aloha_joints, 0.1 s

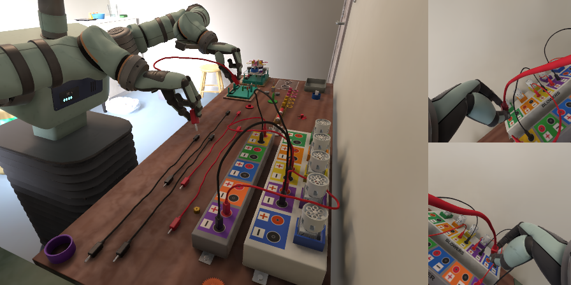R joints 101 75 -67 126 66 -80 112, 587 -130 236, 41 21 -89, 91 0 42, 2, tips 12 29 104, 13 49 105, 5 38 53. L joints 108 76 -75 126 65 -77 114, 588 130 237, 41 -21 -89, -91 0 -42, 2, tips 13 -29 104, 13 -50 105, 6 -38 52. Torso joints 128. Base. Camera 798 -531 437, -33 79 -51, 93 38 -1
[1.880, 1.323, -1.313, 2.205, 1.132, -1.335, 1.990, 0.02, 0.013, -0.029, 0.104, 0.013, -0.050, 0.105, 0.006, -0.038, 0.052, 1.763, 1.300, -1.171, 2.206, 1.151, -1.404, 1.960, 0.03, 0.012, 0.029, 0.104, 0.013, 0.049, 0.105, 0.005, 0.038, 0.053, 0.128, 0.000, 0.000, 0.000]

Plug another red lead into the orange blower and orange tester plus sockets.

[1.874, 1.322, -1.312, 2.198, 1.129, -1.324, 1.989, 0.00, 0.014, -0.037, 0.102, 0.015, -0.041, 0.102, 0.006, -0.038, 0.052, 1.762, 1.285, -1.170, 2.180, 1.162, -1.390, 1.953, 0.00, 0.013, 0.037, 0.102, 0.014, 0.042, 0.102, 0.005, 0.038, 0.053, 0.128, 0.000, 0.000, 0.000]
